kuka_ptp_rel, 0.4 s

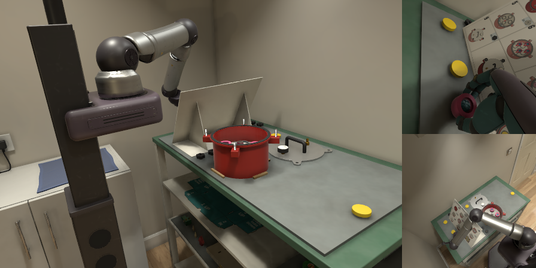R joints -28 80 39 75 87 -70 -40, 482 362 36, 0 0 -100, 82 -57 0, 37, tips 15 19 124, 24 71 126, 6 71 125, -10 40 61, -21 40 55. Torso joints 878. Base. Camera -138 -818 471, 45 83 -33, 86 -50 -8

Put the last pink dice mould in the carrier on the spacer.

PTP_REL {A1 5.60, A2 -11.39, A3 3.23, A4 10.88, A5 3.41, A6 -2.08, A7 -1.38}
GRIP(22.3)
SET_ring({ring_x 0.1, ring_y 1.0, ring_z -2.5})
SET_little({little_x -0.5, little_y -0.2, little_z -1.5})
